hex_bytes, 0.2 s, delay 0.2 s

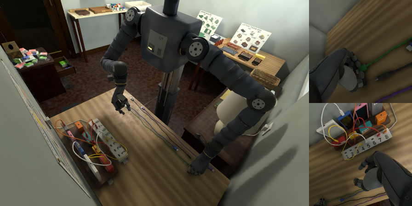R -83 617 516, 62 60 -51, -73 68 -8, 15, tips 15 26 124, 15 68 126, 6 44 74, -10 40 66, -21 39 59. L 325 860 314, 0 100 0, 72 0 70, 5, tips 17 -32 107, 18 -61 108, 6 -43 74, -10 -40 66, -21 -39 60. Base. Camera 856, 9 72 69, 99 -12 0

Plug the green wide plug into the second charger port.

800800800800800800D9E800800800800800800800800800800800800800800800800800800800800800FFF8007DD7F980080E7F98008007EB8008007EB8077F97EE800800800
